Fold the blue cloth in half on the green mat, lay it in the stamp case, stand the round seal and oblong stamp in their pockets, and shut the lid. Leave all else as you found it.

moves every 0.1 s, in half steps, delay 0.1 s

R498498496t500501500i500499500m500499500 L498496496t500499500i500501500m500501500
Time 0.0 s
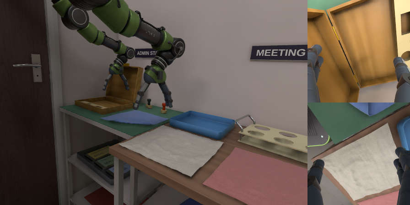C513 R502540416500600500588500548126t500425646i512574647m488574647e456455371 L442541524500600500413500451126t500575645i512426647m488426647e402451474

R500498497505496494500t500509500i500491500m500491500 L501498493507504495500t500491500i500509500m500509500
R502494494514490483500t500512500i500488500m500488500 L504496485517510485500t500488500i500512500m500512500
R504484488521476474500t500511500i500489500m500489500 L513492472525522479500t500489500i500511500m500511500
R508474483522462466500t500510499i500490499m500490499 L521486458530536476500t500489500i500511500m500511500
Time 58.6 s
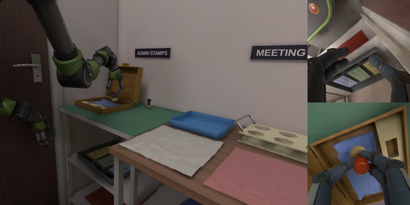C513 R441548506496600497419495441005t500488645i512511646m488508647e428515414 L363611470522595524483479596036t500527645i512474647m488474646e296516394

R366496513
R368496514
R373498513
R389506510
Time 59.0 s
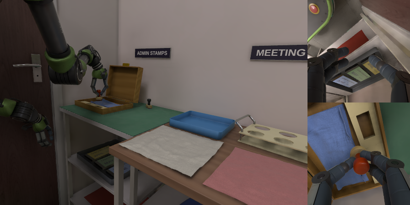C513 R417548509496600497419495441005t500488645i512511646m488508647e418512416 L363611470522595524483479596036t500527645i512474647m488474646e296516394

R414512508
R442520505
R468522502
R484520500
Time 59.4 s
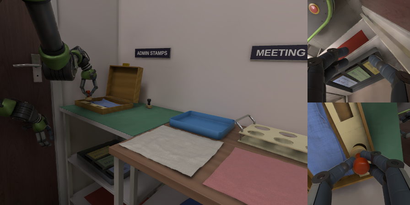C513 R402550511496600497419495441005t500488645i512511646m488508647e411509419 L363611470522595524483479596036t500527645i512474647m488474646e296516394

R494514498
R500506497
hold
hold
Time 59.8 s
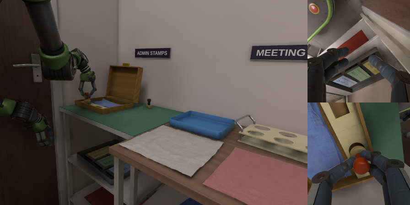C513 R401553511496600497420495441005t500488645i512511646m488508647e410509419 L363611470522595524483479596036t500527645i512474647m488474646e296516394

hold
hold
hold
R503498497
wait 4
R503502497500500503500
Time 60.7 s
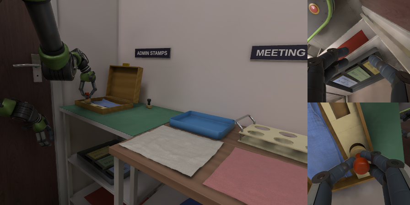C513 R401553511496600497420495441005t500488645i512511646m488508647e410509419 L363611470522595524483479596036t500527645i512474647m488474646e296516394

R507504498501500508500
R508508496500500510500
R507510498
R501512498
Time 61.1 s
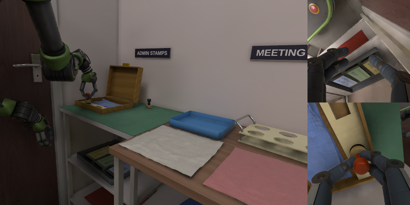C513 R402554510492600497420491441005t500488645i512511646m488508647e411510418 L363611470522595524483479596036t500527645i512474647m488474646e296516394

R501512498
R500512497
R500512497
R501512498t500511495m500489495
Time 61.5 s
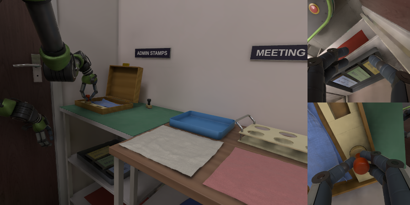C513 R402556511491600497420491441005t500488645i512511646m488508647e412510418 L363611470522595524483479596036t500527645i512474647m488474646e296516394

R501512498502500501500
R501512498
R500512497
R500510497
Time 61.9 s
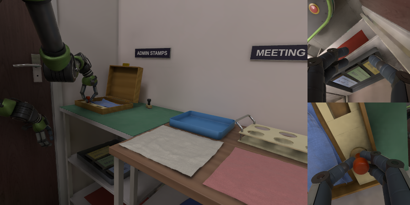C513 R403559511491600497420491441005t500488645i512511646m488508646e412510418 L363611470522595524483479596036t500527645i512474647m488474646e296516394

hold
Rt500514495i500488495m500488495
Rt500515493i500487494m500486494 L501498498
Rt500517492i500486493m500485493
hold
R501502496t500509497i500492497m500492497
R501498496t500501500i500499500m500499500
R501496496t500498500i500502500m500502500
